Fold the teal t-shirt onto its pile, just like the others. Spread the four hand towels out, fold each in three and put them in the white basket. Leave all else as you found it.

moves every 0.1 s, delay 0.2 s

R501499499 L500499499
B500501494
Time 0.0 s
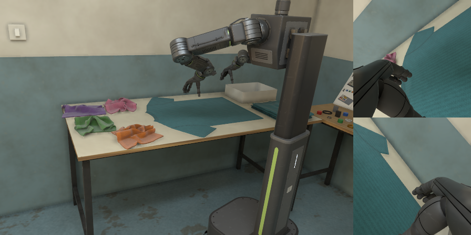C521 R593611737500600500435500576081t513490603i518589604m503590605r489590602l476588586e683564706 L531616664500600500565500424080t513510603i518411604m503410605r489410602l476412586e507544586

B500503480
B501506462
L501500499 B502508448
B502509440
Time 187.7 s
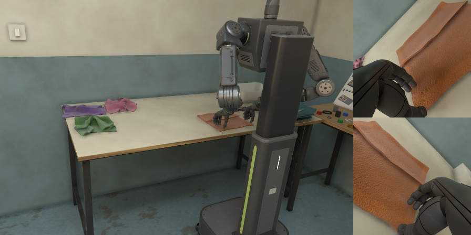C521 R618653663497600506457493590035t512516605i518563605m504563605r490564602l477565592e696585615 L573653636498600506543506410034t513484605i517437605m504437605r490437602l477435592e559584546

R502515497499500499500 L500515500
R502513498 L500513500
R501510500 L499510500
R500507500 L499507500
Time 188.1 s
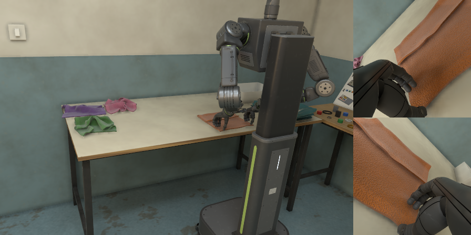C521 R619657662497600505457494590035t512516605i518563605m504563605r490564602l477565592e695585615 L573657636497600505543506410034t513484605i517437605m504437605r490437602l477435592e560585547

hold
R500503500 L500504500
Ri499500500
Lt500501500i501501500
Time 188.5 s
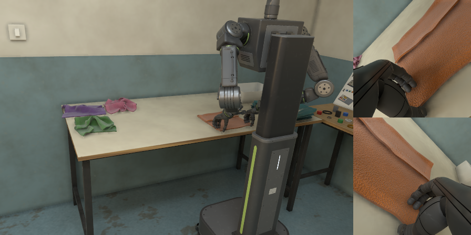C521 R619659662498600505457494590035t512516605i518563605m504563605r490564602l477565592e695586615 L573658636498600505543506410034t513484604i517437605m504437605r490437602l477435592e560586548

Rt501499500
Ri500500501m499500501
Lm500499501
Rt501504500i500495500m500495500r500495500l500495500 Lt500496500i500505500m500504500r500505500l500505500
Ri500494500
Ri500493500m500495500r500495500l500495500 Li500505500m500505500r500505500l500505500
Rt500504500i500494500m500495500r500495500l500495500 Lt500496500i500506500m500504500r500505500l500505500
Rt500504500i500493499m500495500r500495500l500495500 Lt501495500m500504500r500505500l500505500
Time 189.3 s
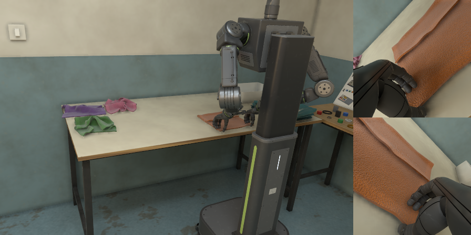C521 R619659662498600505457494590030t512517604i517559606m503560605r490559602l477560592e695586615 L573658636498600505543506410031t512484604i518439605m504440605r490441602l477439592e560586548

Rt500504500i500492499m500495500r500495500l500495500 Li500506500m500505500r500505500l500505500
Rt500505500m500495500r500494500l500495500 Lt501495500i500507500r500505500l500506500
Rt500505500i500495500m500495500r500494500l500495500 Lt500494500i500507499m500505500r500505500l500506500
Rt500506500i500495500m500495500r500494500l500495500 Lt500494500i500503499m500505500r500506500l501506500
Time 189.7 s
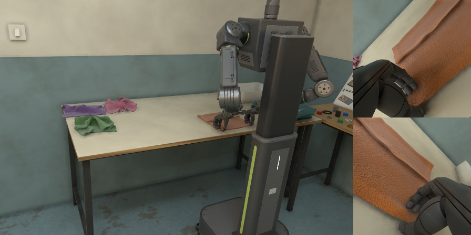C521 R619659662498600505457494590021t513520605i517553605m503554605r490554602l476555592e695586615 L573658636498600505543506410025t512482605i518443606m504445605r490447602l476445592e560586548

Rt500506500i500495500m500496500r500494500l501495500 Lt500493500m500505500r500506500l501506500
Rt500506500i500494500m500496501r500494500l501495500 Lt500492500m500505500r500506500l500506500
Rt500506500i500494500m500496501r500494500l500495500 Lt500492499m500506500r500506500l500506500
Rt500506500i500493499m500495500r500494499l500495500 Lt500490499r500506500l500506500
